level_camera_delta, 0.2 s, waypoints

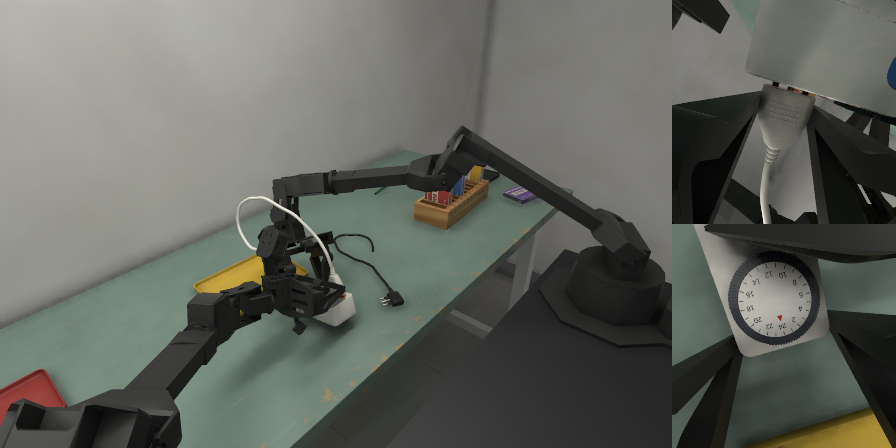R -77 498 644, 18 87 -45, -74 -18 -65, 56. L -28 456 601, 76 27 59, -65 31 70, 31. Camera 532, -3 48 88, 100 5 0

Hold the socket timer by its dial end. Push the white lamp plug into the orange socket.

R500500499500501500491 L501506499502501501495
